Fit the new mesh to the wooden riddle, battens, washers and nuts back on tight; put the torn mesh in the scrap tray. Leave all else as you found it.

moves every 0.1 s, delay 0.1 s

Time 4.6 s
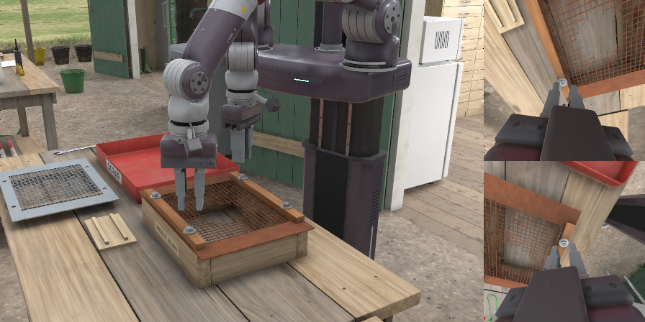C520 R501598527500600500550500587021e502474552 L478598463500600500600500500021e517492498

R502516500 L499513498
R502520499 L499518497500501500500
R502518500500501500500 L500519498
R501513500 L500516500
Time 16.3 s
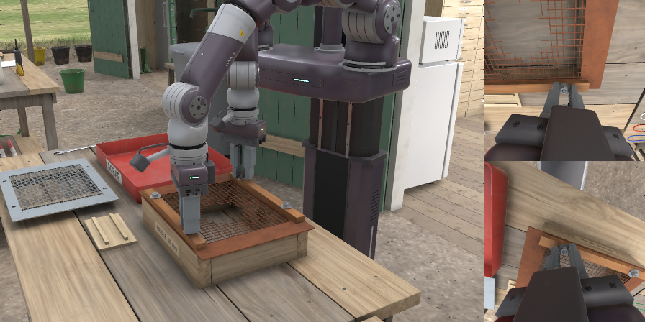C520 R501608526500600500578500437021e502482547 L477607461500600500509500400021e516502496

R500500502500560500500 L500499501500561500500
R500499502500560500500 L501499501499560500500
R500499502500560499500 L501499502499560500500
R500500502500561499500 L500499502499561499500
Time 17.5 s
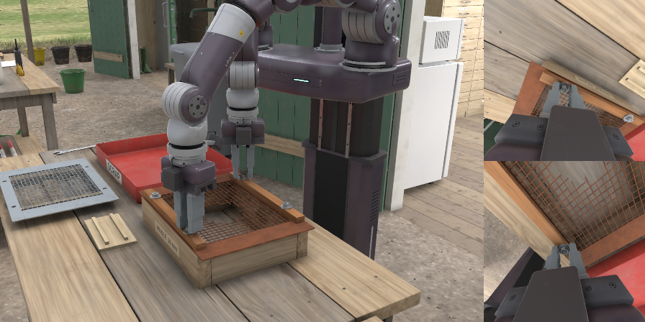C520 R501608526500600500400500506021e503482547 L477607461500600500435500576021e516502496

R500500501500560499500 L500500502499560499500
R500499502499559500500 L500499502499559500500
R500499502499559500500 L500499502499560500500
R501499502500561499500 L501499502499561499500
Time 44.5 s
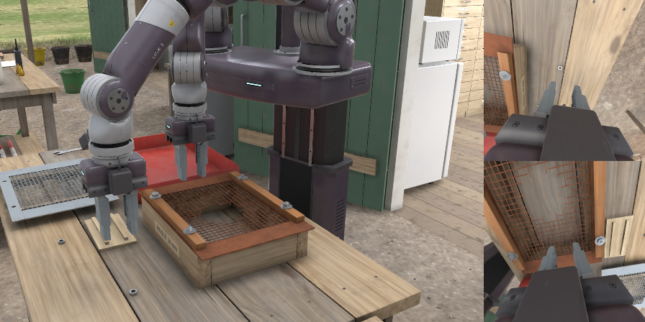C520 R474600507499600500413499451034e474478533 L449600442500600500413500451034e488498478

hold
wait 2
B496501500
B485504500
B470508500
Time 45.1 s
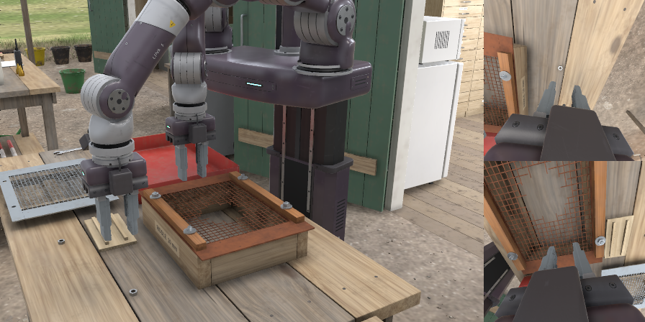C520 R475601508500600500413500451034e476478534 L450601443500600500413500451034e490498480

R502499503500500500500 B456511501
B448513501
L504496504 B446513501
L503498502 B452512500
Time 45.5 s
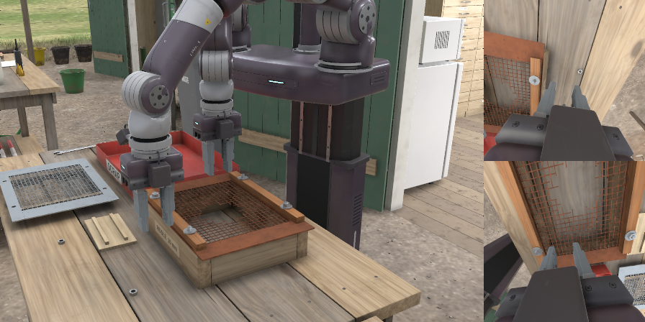C520 R491601517500600500413500451034e490478542 L466600452500600500413500451034e504497487

B463509501
B479505501
hold
hold
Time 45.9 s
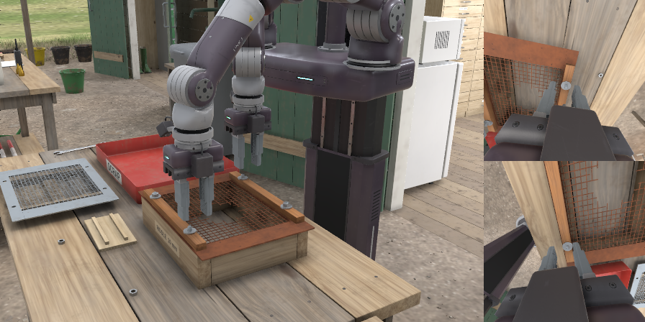C520 R504600525499600500413499451034e503478550 L479600460500600500413500451034e518498496

hold
hold
hold
hold
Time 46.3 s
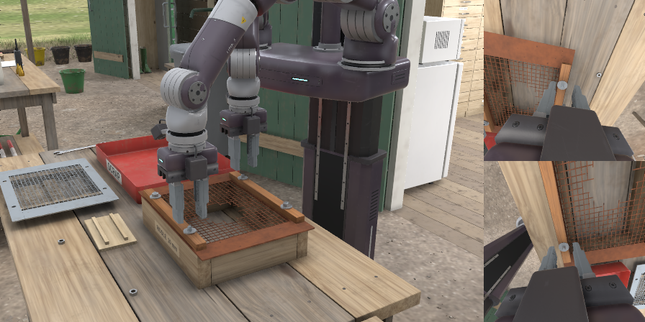C520 R502601524500600500413500451034e504477550 L478601459500600500413500451034e518497496

hold
hold
hold
hold
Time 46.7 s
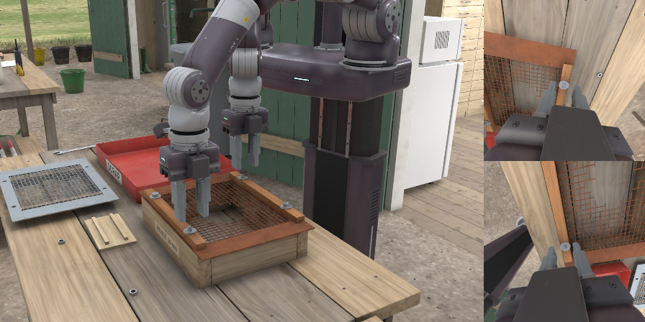C520 R502601524500600500413500451034e504477550 L478600459500600500413500451034e518497496

R501498503
R500498503 L500499503
R498502505 L498501505
R497508506 L497504507
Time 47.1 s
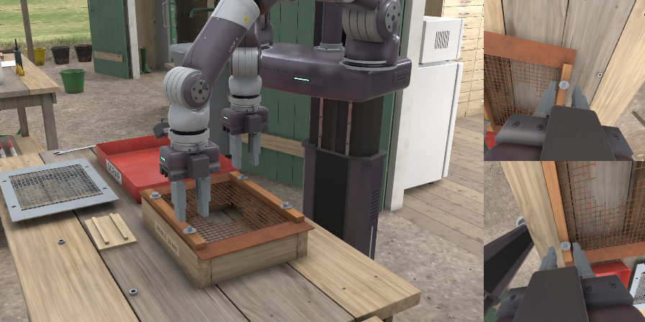C520 R502601525500600500413500451034e503477551 L478600460500600500413500451034e517497496

R497514506 L498510506
R498517504 L499516505
R499516503 L500517503
R500512502 L500514502
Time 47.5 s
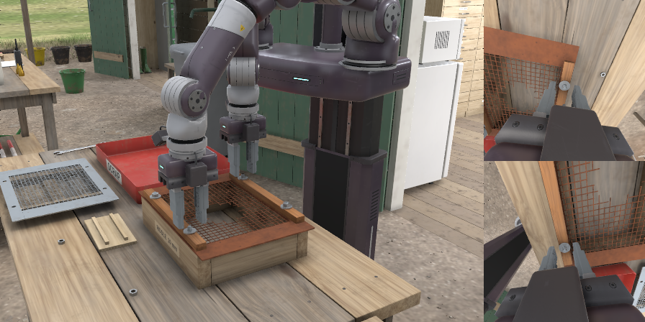C520 R501607526500600500413500451034e503482548 L477606461500600500413500451034e516501496

R500507502 L501509502
R500504502 L501504502
L500501501
hold
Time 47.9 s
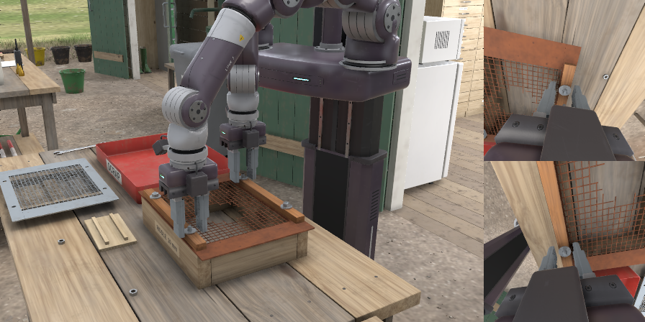C520 R501609526500600500413500451034e503484547 L477609461500600500413500451034e516504496

hold
R500499502500500500466 L500498502500500500466
hold
hold
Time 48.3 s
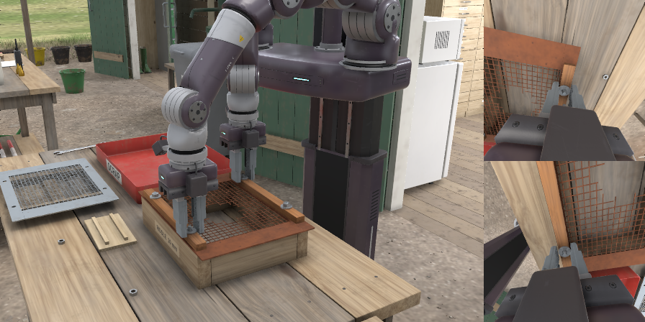C520 R501609526500600500413500451023e502484547 L477609461500600500413500451023e516504496

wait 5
R501499503 L502499503
R502499503
hold
R501500503 L502499503500500500500
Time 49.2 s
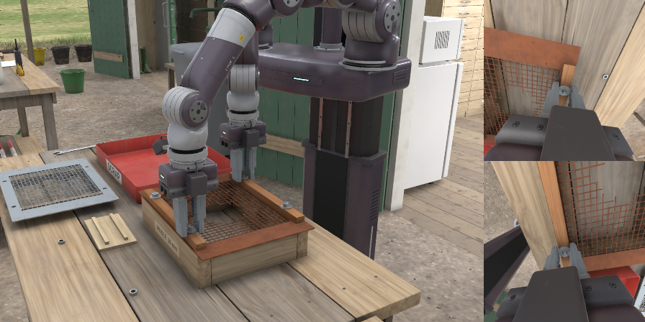C520 R501609526500600500413500451023e503484547 L477609461500600500413500451023e516503496

hold
hold
R501495503500501500500 L501496503500502500500
R501488503500502500500 L502491503500506500500
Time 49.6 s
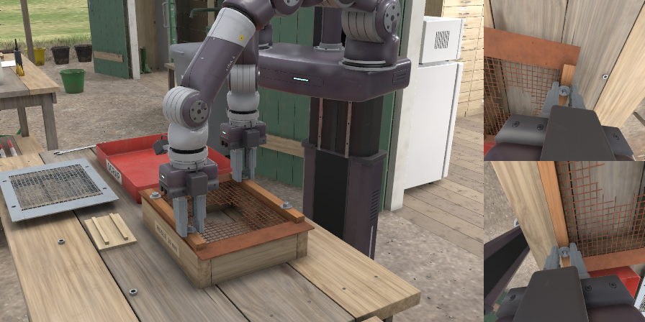C520 R501609526500600500413500451023e503484547 L477609461499600500413500451023e516503496

R500477503500505500500 L502482503500512500500
R498467503500508500500 L501474503500518499500
R490465502500513500500 L501471501499525499500
R480469500500519500500 L502474499499530499500
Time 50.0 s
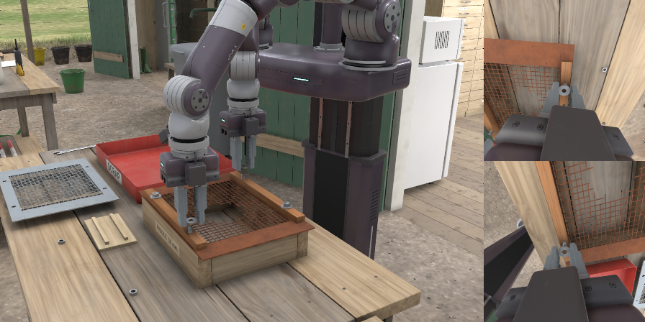C520 R501600527500600500410499457023e503476551 L478603461500600500406500466023e517498497

R466480498500525500500 L503483496500533500500
R453493497500530500500 L504493495500534500500
R445504497500533500500 L505500494500535499500
R441509496500534500500 L505503493499536499500
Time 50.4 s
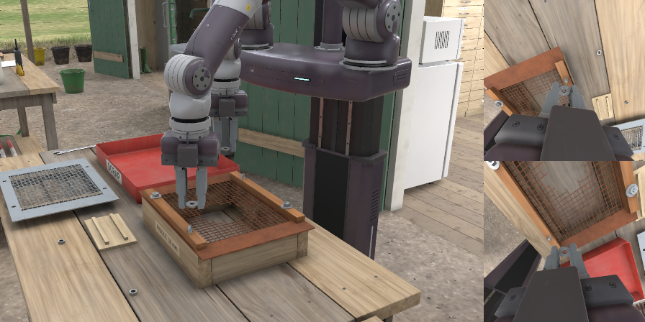C520 R486592525500600500400500496023e490472556 L479595459499600500402499518023e519493496

R440510497500534500500 L506504493499535499500
R440510497500535501500 L506504494499535500500
R440510497500536501500 L506503494500536500500
R440510497500535501500 L506503494500535499500
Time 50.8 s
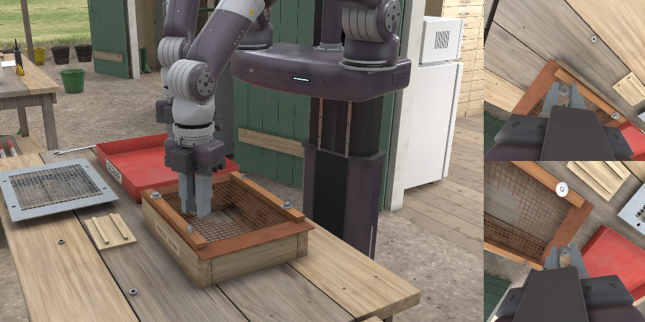C520 R464596523501600500408501539023e478477556 L481597456500600500419500559023e520494495

R439511497499535501500 L506504494499535499500
R441512497499534501500 L506504494499535500500
R447516498500532501500 L505503495500531500500
R455522498500528501500 L505502496500526500500
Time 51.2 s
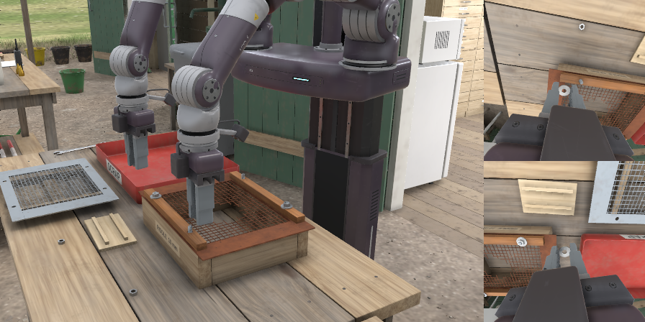C520 R439600521501600500438501579023e464486557 L483599453500600500459500591023e521496493

R468529498499523501500 L504502497499519500500
R481533500499516501500 L502501499499512500500
R491530501500510501500
R497523501500505501500 L501499502500502500500
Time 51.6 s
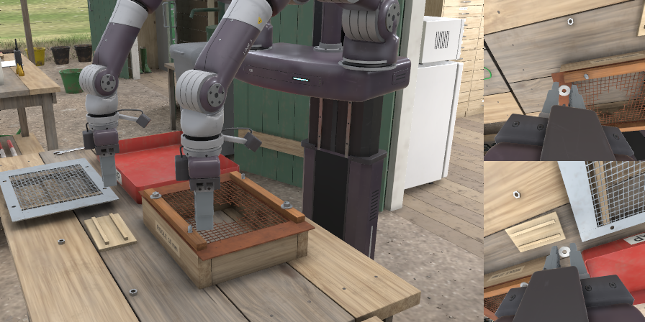C520 R425611520501600500468500595023e456501556 L484600451500600500487500599023e522498492

R500513501499502501500
hold
hold
R500500502
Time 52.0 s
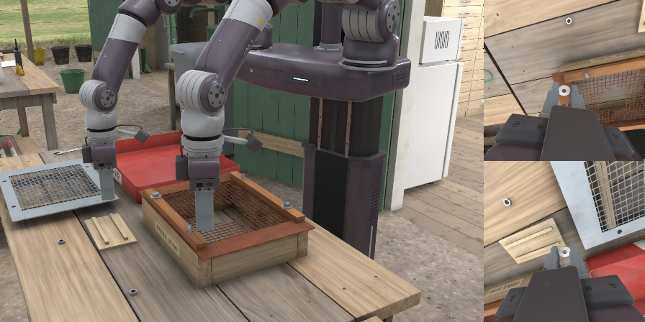C520 R424617520500600500472500596023e455507556 L485600451500600500489500599023e522498491

B505499500
B515498500
B529496500
B540494500
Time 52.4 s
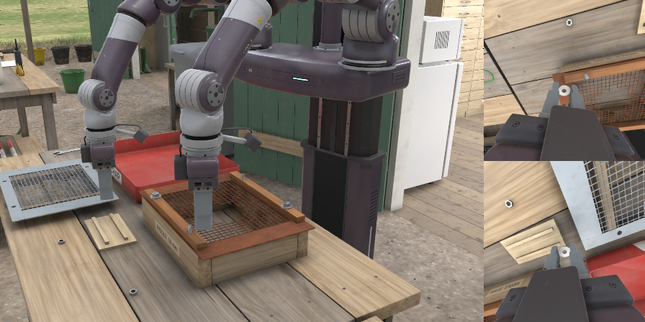C520 R423617519500600499472500596023e452507554 L483600450499600500489500599023e520498490

B546493501
B547493501
B542494500
B534495500
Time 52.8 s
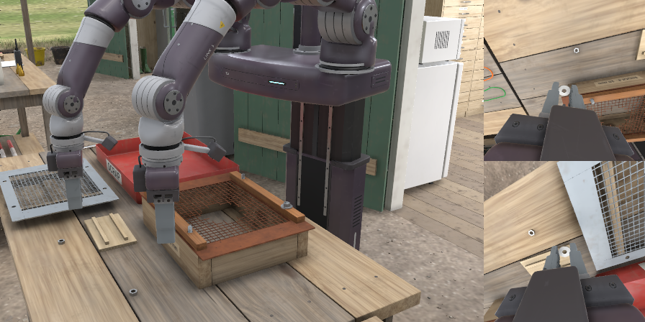C520 R407618507500600500472500596023e438508543 L467601439500600500488500599023e505499479

B521497500
hold
hold
hold
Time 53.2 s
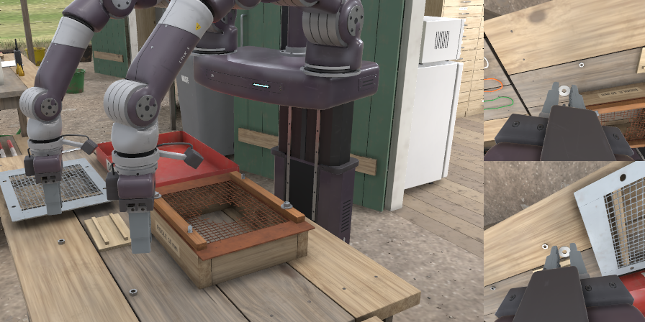C520 R400617501500600500472500596023e430507537 L461600432500600500488500599023e497498473

hold
hold
hold
hold
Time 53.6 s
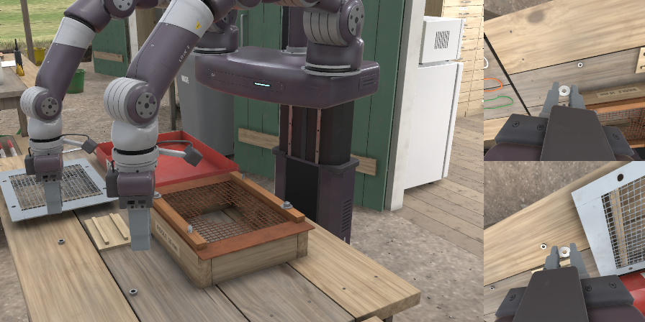C520 R400618502500600500472500596023e430508537 L460600433500600500489500599023e497499473

hold
hold
hold
R499503500 L499506501
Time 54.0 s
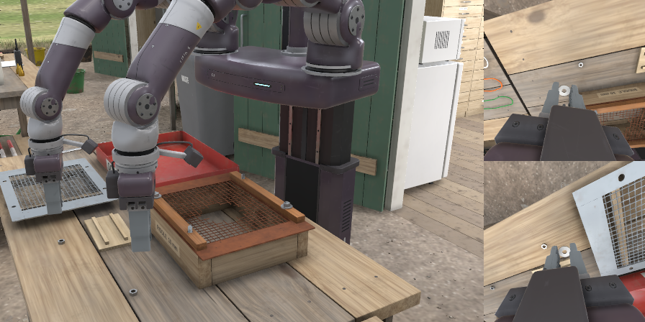C520 R400617502500600500472500596023e430508537 L461600433500600500488500599023e497499473

R499506500 L499515500
R499511500 L499529499
R499516500 L498539499
R499520499 L497547499
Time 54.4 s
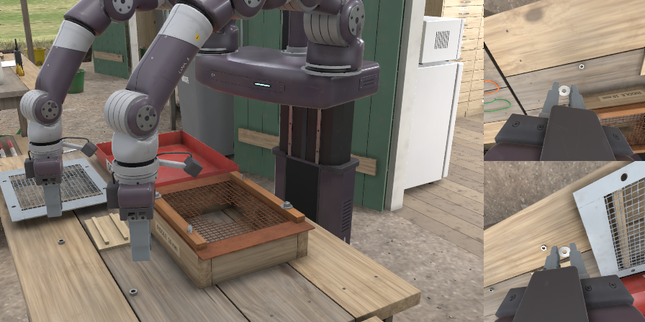C520 R400620501500600500472500596023e430510537 L460606433500600500489500599023e496505472

R498521499 L497550499
R498519499 L498543500
R499515500 L499531501
R500509501500501500500 L499518501
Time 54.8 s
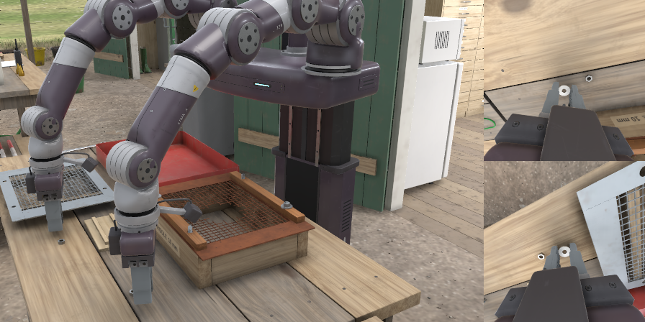C520 R399628501500600500472500596023e429519536 L460626432500600500488500599023e495523471

R499504501500501500511 L499508501500501500511
L499502500
hold
hold
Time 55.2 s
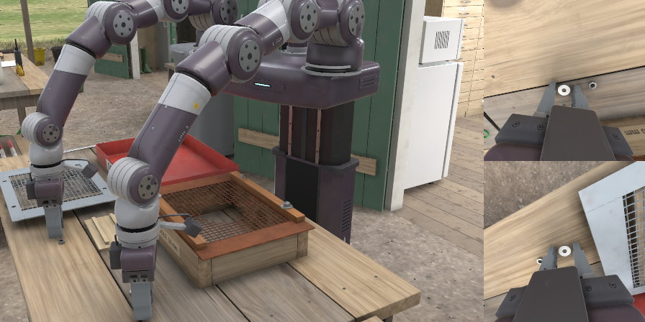C520 R399631501500600500473500596034e429522536 L459631432500600500489500599034e495528471

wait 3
L500500501499500500500
R499501500
hold
hold
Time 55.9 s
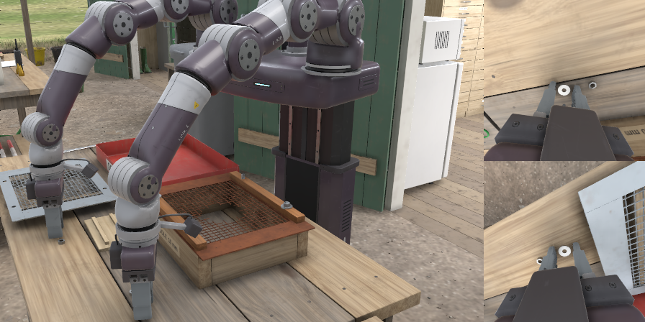C520 R399631501500600500473500596034e429522536 L459631432500600500489500599034e495528471

R499496500499502500500 L500494501500502500500
R499489500499505500500 L500486501500504500500
R500479501500509500500 L499473500500508500500
R501471502500513500500 L500463502500513500500
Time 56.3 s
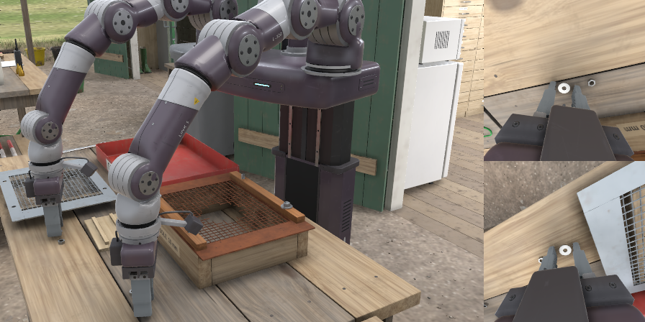C520 R399629500500600499476501597034e429520536 L460628432500600500492500600034e495525471

R501465505500519500500 L500456506500518500500
R503463509500525499497 L501455514500523499497
R506469517500532499500 L503463525500530499500
R508476524500539499500 L505472537500536499500
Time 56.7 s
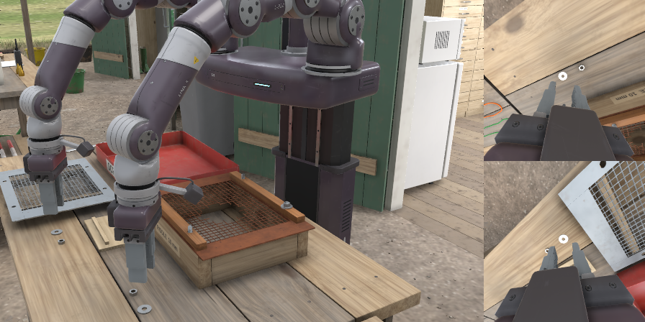C520 R400613503500600499508501600031e430502539 L460609436499600499522501598031e496503474

R510484532500544499500 L506482548500541499500
R512488536500548499497 L506488554500544499497
R513490538500550499500 L507491558500547499500
R513490538500550499493 L507492559500547499493
